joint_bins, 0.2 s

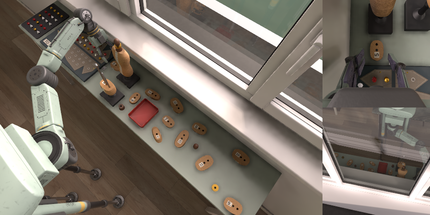R joints -72 89 80 57 -111 -102 98, 712 354 74, 4 -45 -89, -100 -6 -2, 63. Torso joints 612. Base. Camera 417 -379 1006, 27 29 -92, 71 -71 -2

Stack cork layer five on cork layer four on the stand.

128 126 128 130 129 129 127 134 128 128 128 128
